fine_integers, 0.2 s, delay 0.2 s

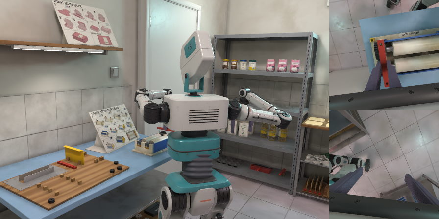R 220 -439 172, 0 0 -100, 0 -100 0, 128. L 546 -12 131, 0 0 -100, -58 82 0, 17. Base. Camera -1252 620 635, 93 -32 -19, -32 -95 3
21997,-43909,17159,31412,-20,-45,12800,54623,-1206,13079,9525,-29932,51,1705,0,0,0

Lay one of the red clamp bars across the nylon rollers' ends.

22006,-43895,17163,31411,-21,-46,12800,54614,-1198,9970,9421,-30051,9,0,-6,5,0
